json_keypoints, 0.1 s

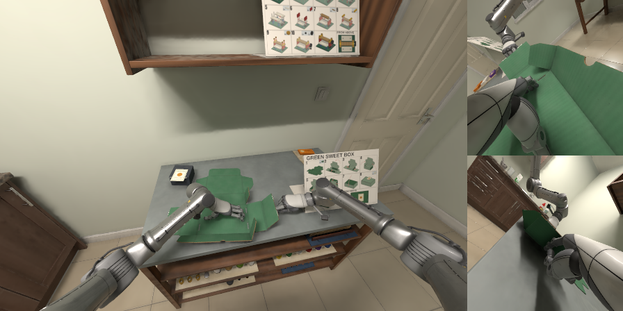R 606 -250 17, 17 41 -90, -1 91 41, 0, tips 27 84 102, 31 118 131, 6 43 70, -11 41 63. L 576 33 -6, 2 0 -100, -1 100 0, 104, tips 6 40 114, 25 -142 112, 6 -144 111, -12 -143 108. Base. Camera 137 -3 717, 81 -2 -59, -3 -100 0
{"right": {"points": [584.6, -298.4, 124.8, 605.6, -258.7, 13.1, 605.5, -240.5, 21.3], "thumb": [27.0, 84.4, 102.5], "index": [31.1, 118.3, 131.1], "middle": [5.5, 43.5, 69.7], "ring": [-11.0, 40.5, 62.9]}, "left": {"points": [574.1, 32.6, 113.6, 575.6, 94.7, -6.3, 577.3, -29.0, -6.5], "thumb": [5.7, 40.0, 113.9], "index": [24.6, -142.2, 111.9], "middle": [6.3, -144.1, 111.4], "ring": [-11.5, -143.4, 108.3]}, "base": [0.0, 0.0, 0.000]}

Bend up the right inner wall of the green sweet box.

{"right": {"points": [591.8, -286.2, 143.4, 607.0, -248.8, 29.9, 606.9, -230.4, 37.7], "thumb": [27.3, 84.7, 102.3], "index": [31.1, 118.5, 131.0], "middle": [6.3, 42.9, 69.9]}, "left": {"points": [574.0, 31.7, 96.6, 573.3, 93.1, -23.7, 574.4, -30.6, -23.2], "thumb": [5.7, 36.0, 116.9], "index": [25.0, -142.2, 112.7], "middle": [5.4, -133.1, 118.4], "ring": [-11.5, -143.6, 108.0]}, "base": [0.0, 0.1, 0.000]}
